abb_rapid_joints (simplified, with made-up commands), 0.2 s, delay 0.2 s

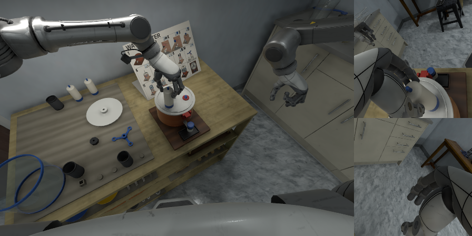R joints 89 79 -108 99 -94 96 -24, 490 -465 205, -1 0 -100, -51 -86 0, 42, tips 14 22 134, 26 79 135, 7 80 135, -11 44 71. L joints 84 41 -77 102 117 -59 -50, 556 -16 230, 0 2 -100, 47 88 2, 38, tips 14 -22 134, 26 -75 136, 7 -76 136, -11 -43 70. Torso joints 783. Base. Head -6 55. Camera 128 -8 670, 56 -6 -83, -10 -100 0
T_ROB_R: MoveAbsJ [89.5,78.5,-107.6,99.2,-94.1,95.9,-23.9], v10, fine, tool0;
T_ROB_R: g_MoveTo 41.8;
T_ROB_R: Set_thumb [13.8,21.5,134.0];
T_ROB_R: Set_index [25.9,79.4,135.4];
T_ROB_R: Set_middle [6.6,79.6,135.2];
T_ROB_R: Set_ring [-10.9,43.6,71.2];
T_ROB_L: MoveAbsJ [83.8,41.4,-76.6,101.7,117.4,-59.3,-49.6], v10, fine, tool0;
T_ROB_L: g_MoveTo 37.6;
T_ROB_L: Set_thumb [13.8,-21.8,134.3];
T_ROB_L: Set_index [26.0,-75.1,135.6];
T_ROB_L: Set_middle [7.1,-76.2,135.8];
T_ROB_L: Set_ring [-10.7,-43.2,70.4];
Set_torso [783.2];
Set_base [0.0,0.0,0.0];
Set_head [-5.7,55.5];

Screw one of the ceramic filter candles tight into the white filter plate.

T_ROB_R: MoveAbsJ [89.5,78.5,-107.6,99.0,-94.1,95.9,-24.1], v10, fine, tool0;
T_ROB_R: g_MoveTo 42.0;
T_ROB_R: Set_thumb [14.3,21.3,134.0];
T_ROB_R: Set_middle [6.3,79.9,135.1];
T_ROB_R: Set_ring [-10.9,43.6,71.3];
T_ROB_L: MoveAbsJ [82.9,40.7,-75.0,100.0,119.0,-61.9,-53.5], v40, fine, tool0;
T_ROB_L: g_MoveTo 18.5;
T_ROB_L: Set_thumb [14.9,-38.2,131.2];
T_ROB_L: Set_index [24.9,-68.4,134.3];
T_ROB_L: Set_middle [6.9,-69.1,133.8];
T_ROB_L: Set_ring [-10.7,-43.3,69.0];
Set_torso [781.8];
Set_head [-5.7,55.4];
